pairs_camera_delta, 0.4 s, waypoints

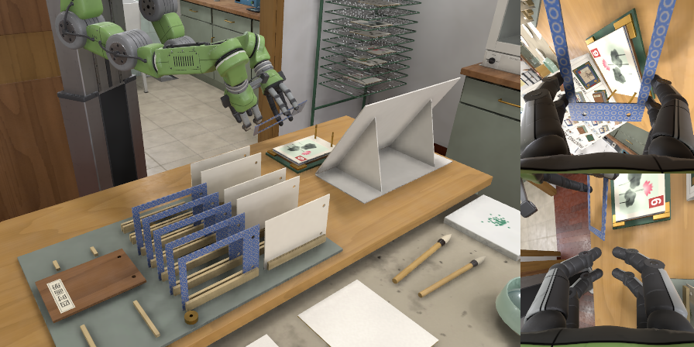R -38 -156 1282, 14 48 87, 54 70 -47, 15, tips 18 -15 147, 18 15 147, -18 15 146, -18 -15 147. L 86 -188 1417, 45 89 -9, -5 13 99, 119, tips 18 68 148, 18 -67 147, -18 -67 147, -18 67 147. Base. Camera 651, 2 -87 -49

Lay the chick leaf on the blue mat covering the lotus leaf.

R: position x=-52 y=+50 z=-95 rotation rx=-17.9 ry=-5.4 rz=+1.7 grip=+1 thumb thumb_x=+0 thumb_y=+0 thumb_z=+0 index index_x=+0 index_y=+0 index_z=-1 middle middle_x=+0 middle_y=+0 middle_z=+0 ring ring_x=+0 ring_y=+0 ring_z=+0 | L: position x=+31 y=+31 z=-11 rotation rx=+13.8 ry=-20.2 rz=+10.5 grip=-15 thumb thumb_x=+0 thumb_y=-19 thumb_z=+3 index index_x=+0 index_y=+29 index_z=+4 middle middle_x=+0 middle_y=+28 middle_z=+4 ring ring_x=+0 ring_y=-29 ring_z=+4 | base forward=+1 left=+1 turn_left=+0.0
